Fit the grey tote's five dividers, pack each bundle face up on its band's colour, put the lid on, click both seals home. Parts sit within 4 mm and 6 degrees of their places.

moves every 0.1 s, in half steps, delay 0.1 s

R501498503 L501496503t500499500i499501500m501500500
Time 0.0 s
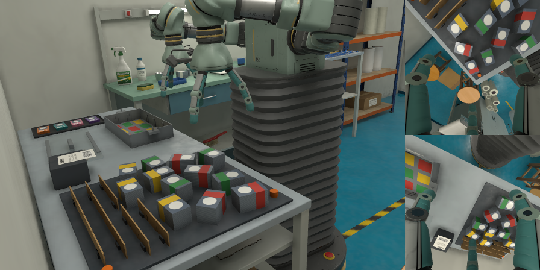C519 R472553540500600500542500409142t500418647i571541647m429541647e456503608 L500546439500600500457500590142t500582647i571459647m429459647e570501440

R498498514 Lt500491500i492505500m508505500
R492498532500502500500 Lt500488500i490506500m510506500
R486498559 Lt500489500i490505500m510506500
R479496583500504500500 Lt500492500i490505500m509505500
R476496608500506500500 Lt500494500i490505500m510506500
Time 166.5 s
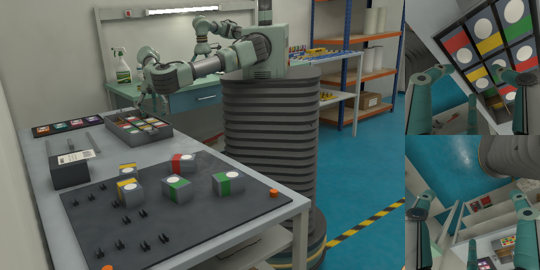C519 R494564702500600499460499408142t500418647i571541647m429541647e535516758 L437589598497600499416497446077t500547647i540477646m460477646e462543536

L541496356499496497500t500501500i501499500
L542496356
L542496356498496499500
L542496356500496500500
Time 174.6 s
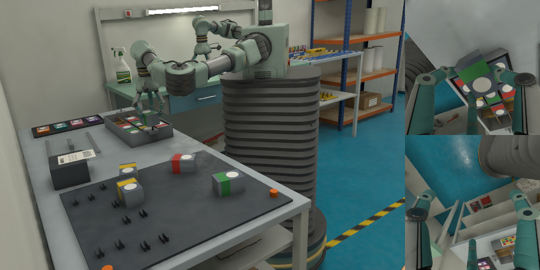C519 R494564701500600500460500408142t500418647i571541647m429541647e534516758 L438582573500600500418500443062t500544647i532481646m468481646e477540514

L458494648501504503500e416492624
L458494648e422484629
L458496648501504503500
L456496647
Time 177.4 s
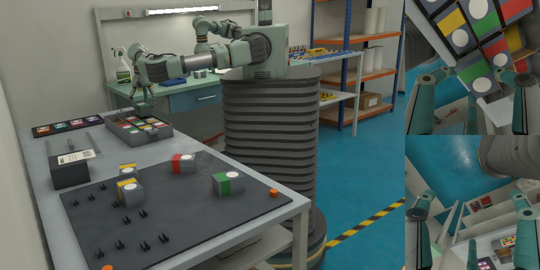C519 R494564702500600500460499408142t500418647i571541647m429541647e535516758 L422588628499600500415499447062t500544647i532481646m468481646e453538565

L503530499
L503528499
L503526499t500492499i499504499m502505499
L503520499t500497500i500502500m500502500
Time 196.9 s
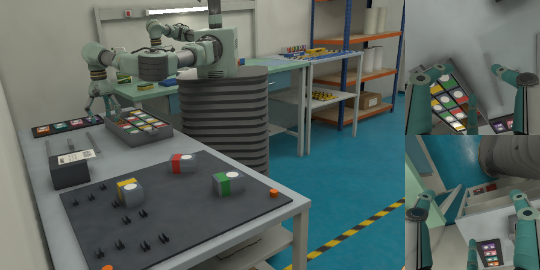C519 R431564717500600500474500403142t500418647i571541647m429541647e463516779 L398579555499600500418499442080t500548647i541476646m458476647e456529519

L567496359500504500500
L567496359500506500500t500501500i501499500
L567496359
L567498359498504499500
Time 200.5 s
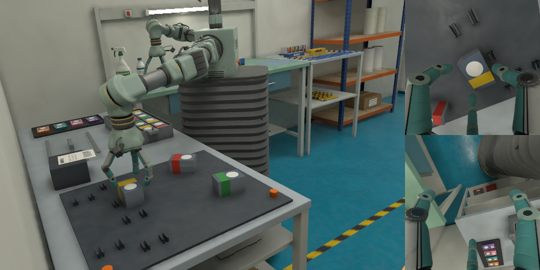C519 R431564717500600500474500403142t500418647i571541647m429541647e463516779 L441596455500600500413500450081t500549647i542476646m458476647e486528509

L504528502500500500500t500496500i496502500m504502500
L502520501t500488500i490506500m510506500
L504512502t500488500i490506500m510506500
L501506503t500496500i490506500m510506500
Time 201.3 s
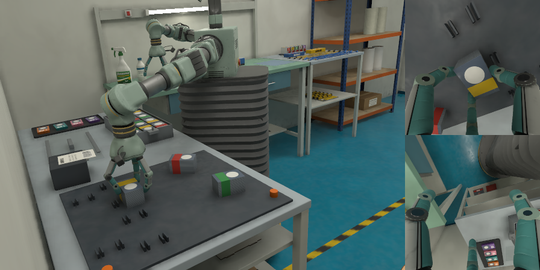C519 R431564717500600500474500403142t500418647i571541647m429541647e463516779 L441601455500600500413500450063t500542646i532480646m468480646e485530509

hold
Lt500491498i495508498
Lm505508498
L502494501
L502478501
L502458505i497508498m504509498
L498432519
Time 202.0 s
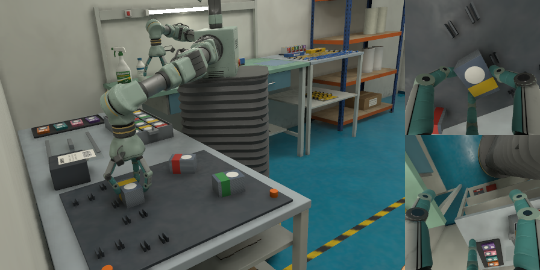C519 R431564717500600500474500403142t500418647i571541647m429541647e463516779 L440600455500600500413500450062t500543646i532480646m469480646e485529509

L493414539
L483408569i498507499m503508499e551484495
L475416596e555490495
L467432619
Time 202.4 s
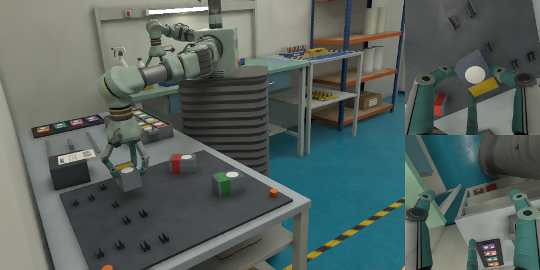C519 R431564717500600500474500403142t500418647i571541647m429541647e463516779 L439589461500600500413500450062t500543646i532481646m468481646e491527508

L463450633500498500500
L461470641t500489498i499508499m502508499
L460482647
L460490647i493504498m507505498
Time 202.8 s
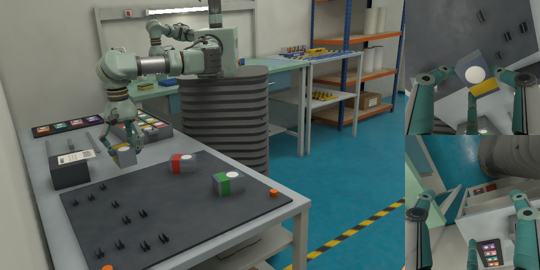C519 R431564717500600500474500403142t500418647i571541647m429541647e463516779 L433582481500600499414500450062t500543646i532481646m468481646e498526508

L460494647
L459496646e474512499
L459496646502498501500i496506499
L459496646t500489498i499507499m502507498
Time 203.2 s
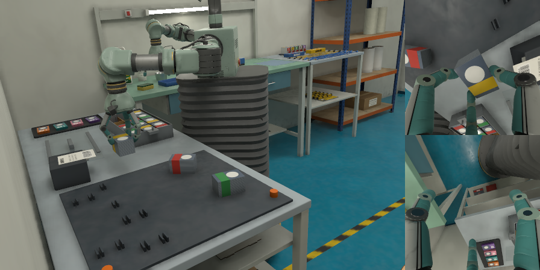C519 R431564717500600500474500403142t500418647i571541647m429541647e463516779 L427582503500600499414500450058t500543646i528480645m472480645e498526508

L460494647
L460494647
L460494647i499507499m500507499
L459496644
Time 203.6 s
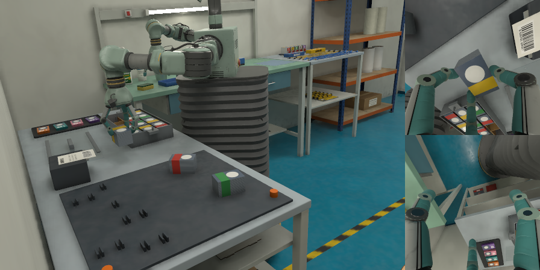C519 R431564717500600500474500403142t500418647i571541647m429541647e463516779 L421581525500600500414500449058t500543646i528481645m473481645e491527508

L459496644500498500500
L459496644i500508499
L460496647
Re498502499 L460496647t500489498i501508499m499507500e380502539
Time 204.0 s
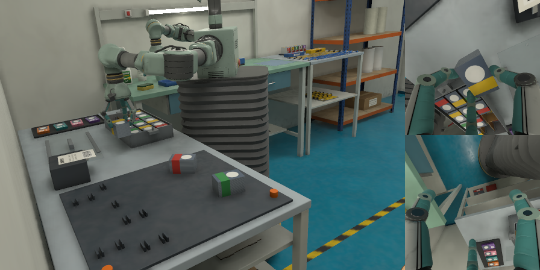C519 R431564717500600500474500403142t500418647i571541647m429541647e463516779 L415581547500600499415500448058t500543646i528481645m473481645e477528511

L460496647i497505499m503505499
L459494644
L459494644
L459494644501498503500
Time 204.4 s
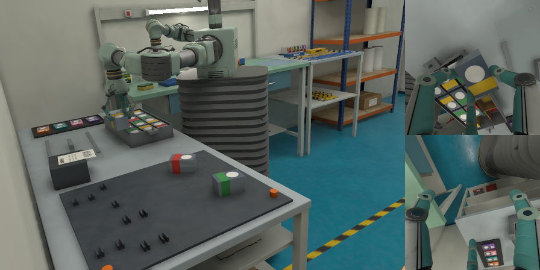C519 R431564717500600500474500403142t500418647i571541647m429541647e463517779 L409581570500600499415500448058t500543646i528480645m473480645e458529517

L460496647
L460496647
L461498645
L462500634
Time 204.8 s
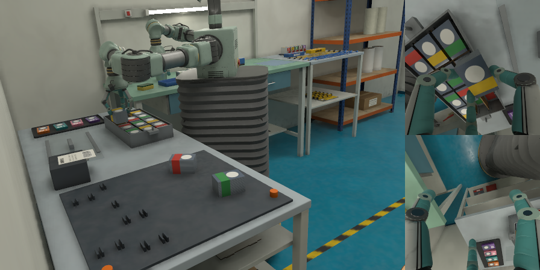C519 R431564717500600500474500403142t500418647i571541647m429541647e463517779 L403581589500600500415499447058t500543646i528480645m473480645e439530530

L467508619500500500500
L477518588
L486526558
L495522529
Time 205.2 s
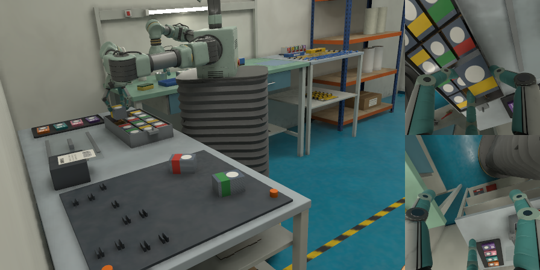C519 R431564717500600500474500403142t500418647i571541647m429541647e463517779 L397583610500600499415500447058t500543646i528480645m473480645e425532545

L499514513
hold
hold
hold
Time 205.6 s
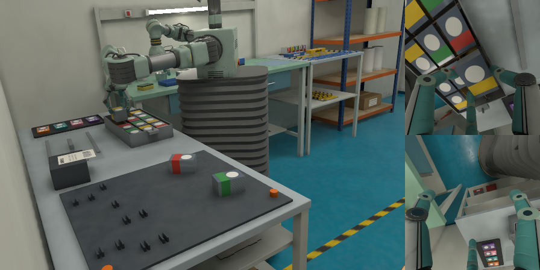C519 R431564717500600500474500403142t500418647i571541647m429541647e463517779 L397586612500600500415500447058t500543646i528480645m473480645e423534548

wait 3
L503496497
hold
L503496497
hold
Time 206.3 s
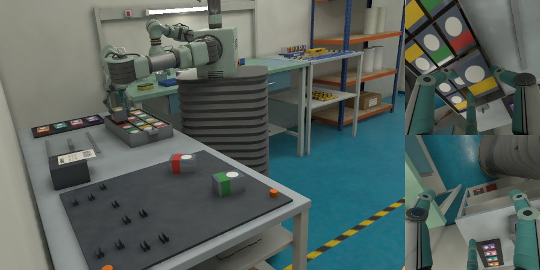C519 R431564717500600500474500403142t500418647i571541647m429541647e463517779 L397586612500600500415500447058t500543646i528480645m473480645e423534548

hold
L503500499499498502500
L504506502498498504500
L504516502
L504526502
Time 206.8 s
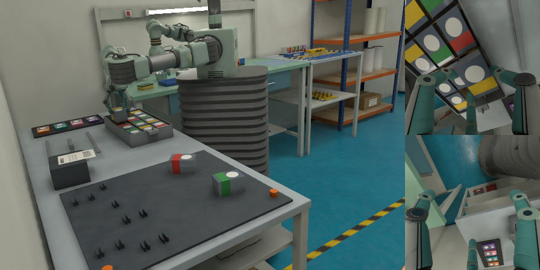C519 R431564717500600500474500403142t500418647i571541647m429541647e463517779 L397587612499600499415499447058t500543646i528480645m473480645e424534547

L504530500
L504532500
L503530499
L503528499t500492499i498504499m502504499
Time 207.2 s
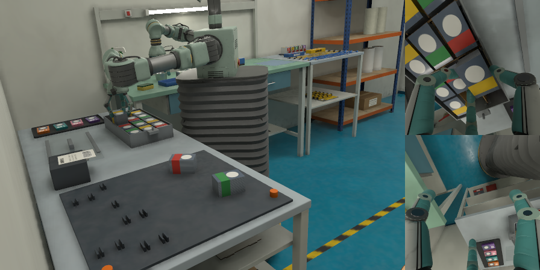C519 R431564717500600500474500403142t500418647i571541647m429541647e463517779 L397591612498600499416498446058t500543646i528480645m473480645e424537547

L502522501t500497500i499501500m501501500
L504514502t500501500i501500500m499500500
Lt500502500i502499500m498499500
Lt500503500i503499500m497499500
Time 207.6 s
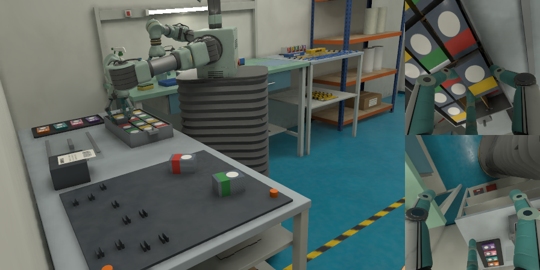C519 R431564717500600500474500403142t500418647i571541647m429541647e463517779 L397596612498600499416498446059t500544647i528480645m473480645e424540547

Lt500504500i508496501m491496501
Lt500501500i509497501m490497501
Li508498501
Lm495500501
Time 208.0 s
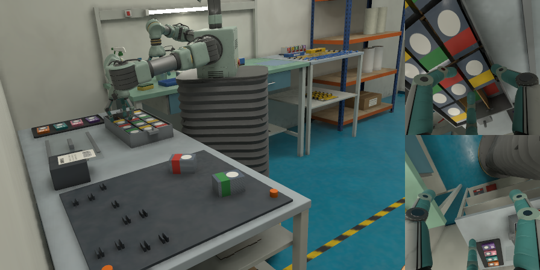C519 R431564717500600500474500403142t500418647i571541647m429541647e463517779 L397596612498600499416498446071t500547647i535477646m465477646e424540547

L503494499
L505480494
L510466483500496500500
L523456455500492500500
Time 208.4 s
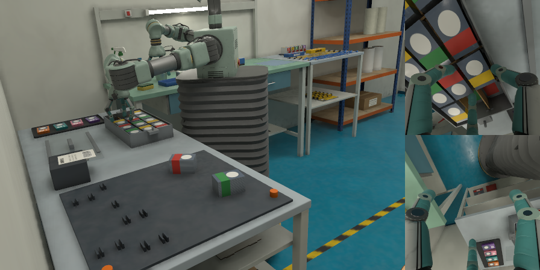C519 R431564717500600500474500403142t500418647i571541647m429541647e463517779 L397595612498600499416498446076t500547647i539476646m460477647e424540547

L536458426500488500500i501500500m499500500
L551470396500482500500
L560482376500478500500
L569492366500474500500i501500500
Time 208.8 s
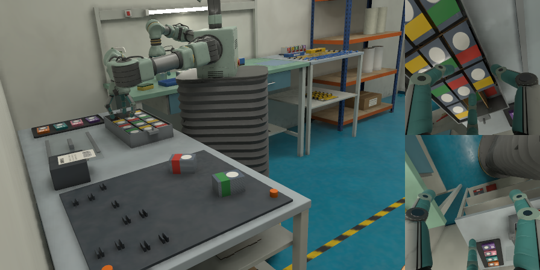C519 R431564717500600499474499403142t500418647i571541647m429541647e463517779 L401590603498600499418498442077t500546647i539476646m460477647e430536539

L573496362500472500500t500501500
L575498363500472500500i501500500
L577496364500470500500
L578498366501470498500
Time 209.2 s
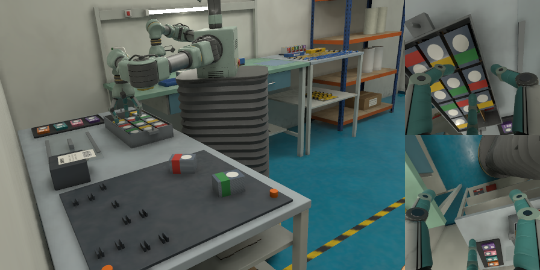C519 R431564717500600500474500403142t500418647i571541647m429541647e463517779 L411589582498600499427498431077t500547647i540477646m460477647e449534523

L579496367501468498500i501500500m499499500
L581498368501466498500
L583496369498464499500
L585498370498464499500
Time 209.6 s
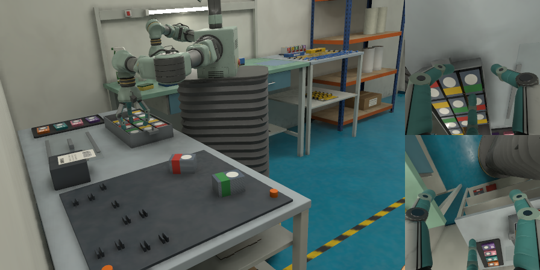C519 R431564717500600500474500403142t500418647i571541647m429541647e463517779 L421589564499600499438499422078t500547647i540477646m459477647e473530512

L588496371498464499500t500501500i501499500e652466487
L590498372500464500500e647472497
L591496375500464500500e645478506
L593496376500464500500e635478514
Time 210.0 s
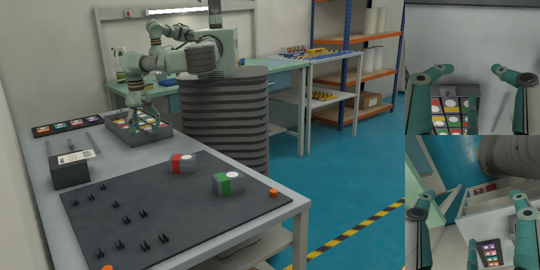C519 R431564717500600500474500403142t500418647i571541647m429541647e463517779 L435589541500600499456499410079t500548647i541476646m459476647e497524508

L594498378500462500500m499499500e623482520
L596496379500462500500
L598496380500462500500
L601498382500464500500
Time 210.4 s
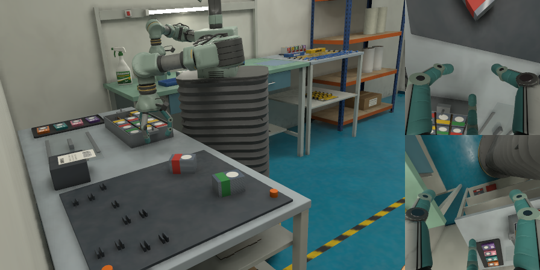C519 R431564717500600500474500403142t500418647i571541647m429541647e463517779 L448589522500600500475499403080t500548647i541476646m458476647e518521510

L603498382500464500500t500501500i501499500
L605498383498466499500e576492531
L606496386498466499500e564492529
L608496387498468499500e554500525
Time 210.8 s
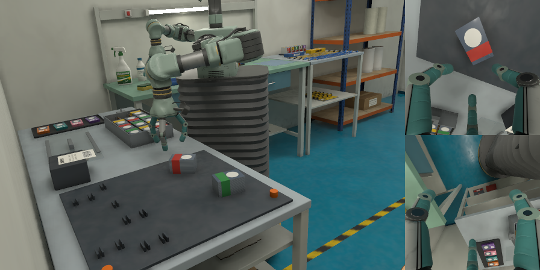C519 R431564717500600500474500403142t500418647i571541647m429541647e463517779 L461589505500600500491500400081t500548647i542476646m458476647e532519515

L610496390500468500500
L612496391500468500500
L613498394500470500500
L614498396498472499500
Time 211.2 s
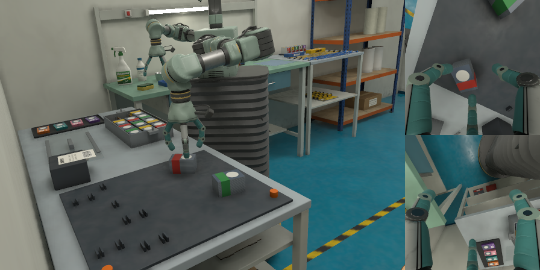C519 R431564717500600500474500403142t500418647i571541647m429541647e463516779 L479589485500600500511500401082t500549647i542475646m458476647e540518518

L615496399498474499500e514500509
L612500406498476499500e505506503
L600506417500480500500e497516497
L578518437500484500500
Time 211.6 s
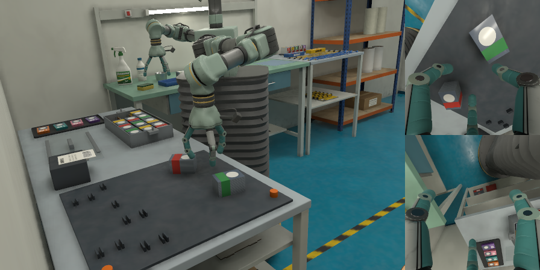C519 R431564717500600500474500403142t500418647i571541647m429541647e463517779 L496589469500600500525500403082t500549647i542475646m458476647e543518520

L552526458
L529524480
L514514493498498499500
hold
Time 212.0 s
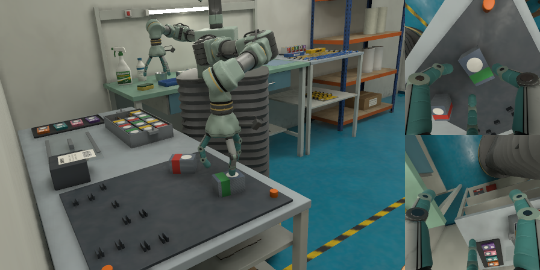C519 R431564717500600500474500403142t500418647i571541647m429541647e463517779 L506593460500600501532501405082t500549647i542475646m458476647e542521519

hold
hold
hold
hold
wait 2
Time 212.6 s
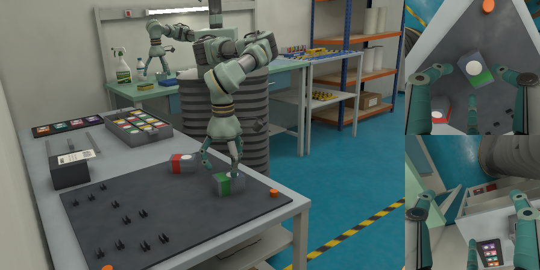C519 R431564717500600500474500403142t500418647i571541647m429541647e463517779 L506594460500600500532500405082t500549647i542475646m458476647e542522519

L501496503
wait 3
L502506501
L501514503
L501524503
L501530503
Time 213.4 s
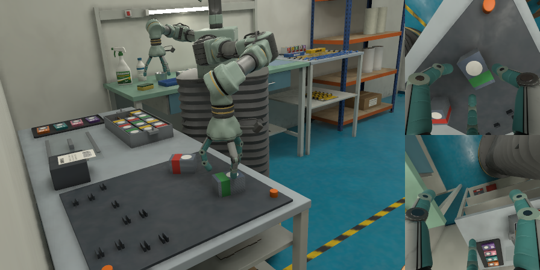C519 R431564717500600500474500403142t500418647i571541647m429541647e463517779 L506595460500600500532500405082t500549647i542475646m458476647e542522519

L502530501
L502528501t500496500i496502500m503502500
L502520501t500488500i490506500m510506500
L502514501t500488500i490506500m510506500
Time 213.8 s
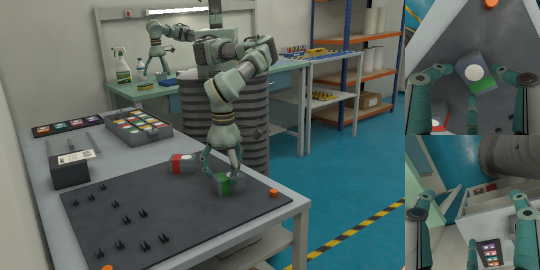C519 R431564717500600500474500403142t500418647i571541647m429541647e463517779 L506600460500600500532500405078t500547647i540476646m460476647e542525519

Li490506500m510506500
Lt500498499i499502500m501503499
Lt500494498i497505499m504505498
Lt500490497i494508497m507508497
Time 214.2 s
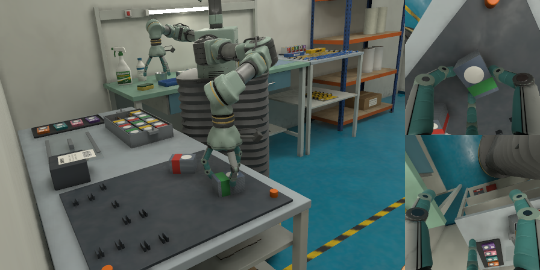C519 R431564717500600500474500403142t500418647i571541647m429541647e463517779 L506601460500600500532500405065t500542647i533479647m467479647e542526519

Lt500489498i493508498
Li494508498
Lt500491498i495508498m505508498
Lm505509498
L504496502
L504480502i497508499m504509499
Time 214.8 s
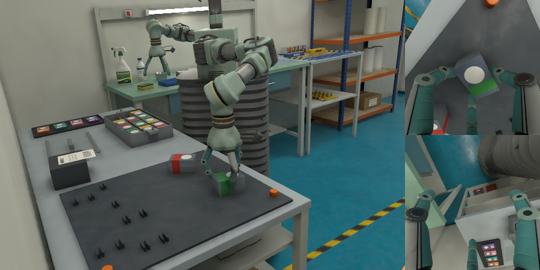C519 R431564717500600500474500403142t500418647i571541647m429541647e463517779 L506601460500600500532500405062t500542646i531480646m468480646e542526519

L500458504
L488430512500504500500
L470410526500508500500e504450506
L443408546500514500500
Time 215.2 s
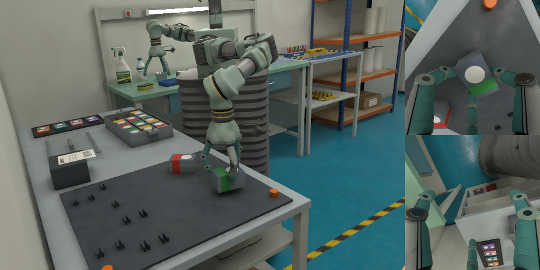C519 R431564717500600500474500403142t500418647i571541647m429541647e463517779 L505595461500600500531500405062t500543646i532481646m468481646e542523519

L417416565500516500500t500489498i498508498m502508498
L399436581500520500500
L390454590500522500500i493505498m507505497
L388472598500524500500e478490490
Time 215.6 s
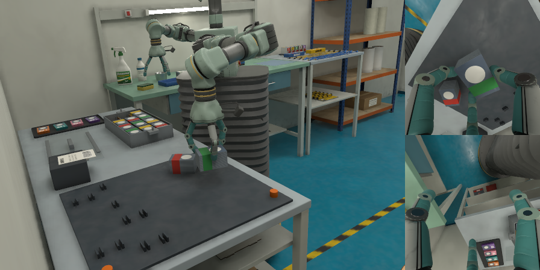C519 R431564717500600500474500403142t500418647i571541647m429541647e463517779 L493584470501600500523499403062t500543646i532481646m468481646e542515520

L388484603502524501500e472500485
L391490606501524503500
L393494607501526503500i497506499m503507499
L395494612499528502500
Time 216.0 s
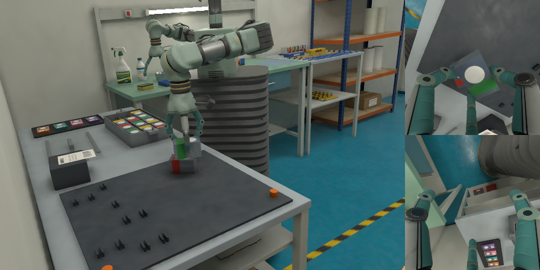C519 R431564717500600500474500403142t500418647i571541647m429541647e463517779 L476581486500600500510500401060t500543646i529480645m471480645e539514518

L397496613500528500500
L400496617500528500500e432512471
L401496617502530501500i497508499
L405496619502530501500
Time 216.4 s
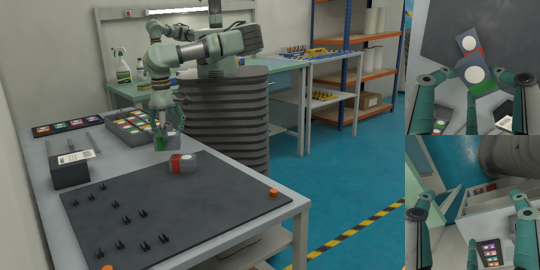C519 R431564717500600500474500403142t500418647i571541647m429541647e463517779 L460581503501600499496499400060t500543646i529480645m471480645e530514515

L409496621502532501500
L411496624500532500500
L412496627500532500500i498507498m502507499
L414496628500532500500
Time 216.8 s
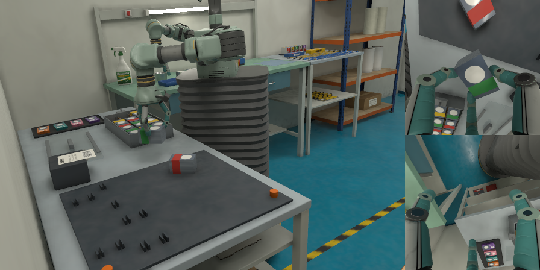C519 R431564717500600500474500403142t500418647i571541647m429541647e463517779 L446581522501600500479500402059t500543646i529481646m471481645e517516511

L418496629501532503500
L422496631501532503500
L425496633502532501500
L426496635500532500500m501508499
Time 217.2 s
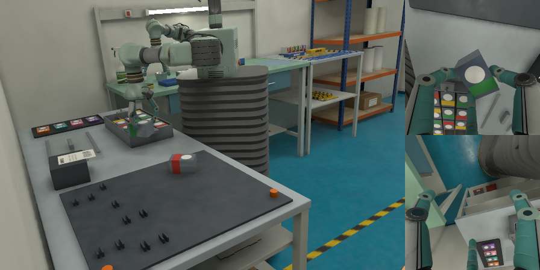C519 R431564717500600500474500403142t500418647i571541647m429541647e463517779 L433581541500600500463500407060t500543646i530481645m471481645e498521508

L428496636500530500500
L432496638500530500500i499508499
L433496639500530500500e332548552
L437494641502530501500e340542565
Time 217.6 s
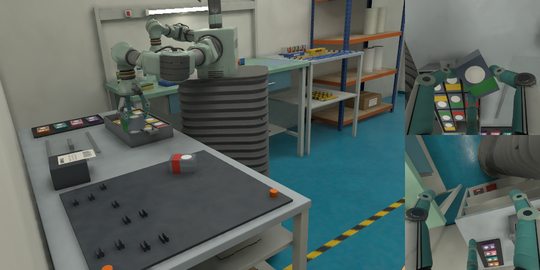C519 R431564717500600500474500403142t500418647i571541647m429541647e463517779 L422581562500600499448500415060t500543646i530481645m470481645e474529511

L439494641499530502500e339532580
L442494643499528502500e350528587
L446496645499528502500
L448496646502528501500i500508499m500507500
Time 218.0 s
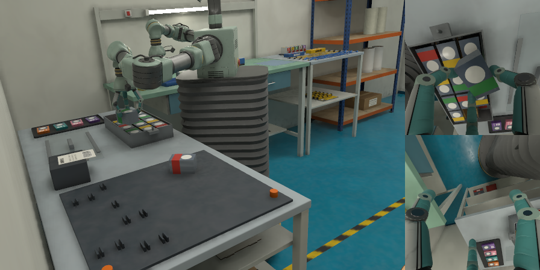C519 R431564717500600500474500403142t500418647i571541647m429541647e463517779 L413581584500600499435500424060t500543646i530481645m471481645e450535522

L452496645502528501500
L454496646502526501500
L458496648499524502500i495504499m505505498
L460494649499522502500
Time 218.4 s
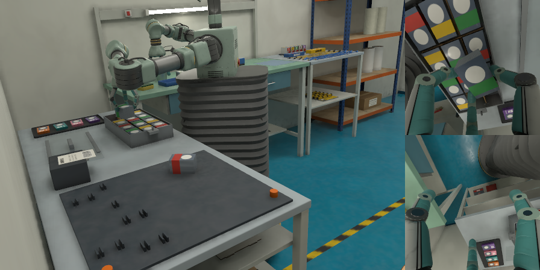C519 R431564717500600500474500403142t500418647i571541647m429541647e463516779 L405581606500600500425500434060t500543646i530481645m471481646e430537539

L463496646499522502500
L467500637502520501500
L473508624502516501500i497506498
L481518593502512501500
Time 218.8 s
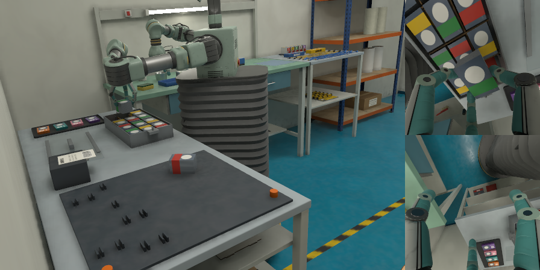C519 R431564717500600500474500403142t500418647i571541647m429541647e463516779 L400582628500600499418500443059t500543646i529480645m472480645e417537560

L489526561
L496524531
Li498507499m503507498
L501504503500502500500
